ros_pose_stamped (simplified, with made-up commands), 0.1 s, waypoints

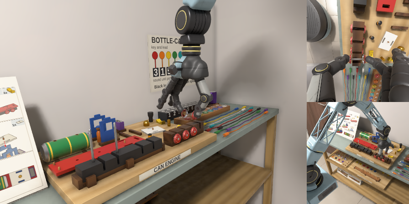R 708 -83 122, 8 1 -100, 99 13 8, 45, tips 0 -36 175, 30 104 173, 0 33 177, -30 104 173. Camera 229 402 280, 80 -57 -19, -59 -81 -6
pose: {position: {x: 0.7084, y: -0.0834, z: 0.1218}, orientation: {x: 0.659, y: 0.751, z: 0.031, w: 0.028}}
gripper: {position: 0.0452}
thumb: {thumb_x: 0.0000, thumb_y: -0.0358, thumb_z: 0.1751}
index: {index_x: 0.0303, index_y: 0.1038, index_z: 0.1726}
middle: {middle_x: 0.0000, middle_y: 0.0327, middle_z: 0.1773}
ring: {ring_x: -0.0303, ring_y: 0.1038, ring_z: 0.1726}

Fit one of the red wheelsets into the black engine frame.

pose: {position: {x: 0.7020, y: -0.0326, z: 0.1272}, orientation: {x: 0.656, y: 0.753, z: 0.032, w: 0.023}}
gripper: {position: 0.0302}
thumb: {thumb_x: 0.0000, thumb_y: -0.0108, thumb_z: 0.1681}
index: {index_x: 0.0303, index_y: 0.1022, index_z: 0.1734}
middle: {middle_x: 0.0000, middle_y: -0.0048, middle_z: 0.1628}
ring: {ring_x: -0.0303, ring_y: 0.1022, ring_z: 0.1734}
